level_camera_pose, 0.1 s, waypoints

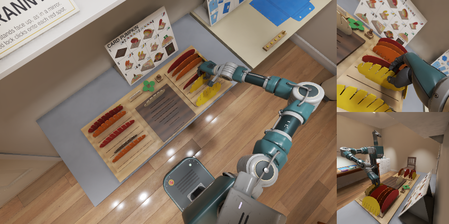R 213 954 502, -4 100 4, -67 -6 74, 17, tips 15 31 124, 23 63 125, 6 63 125, -10 40 66, -22 39 59. Base. Camera 1082, 1 96 28, 100 -1 0
R553738376496600504433494574017t500500500i500500500m500500500r500500500l500500500 B500500500

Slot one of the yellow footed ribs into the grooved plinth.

R555738374496600504433494574017t500501500i500499500
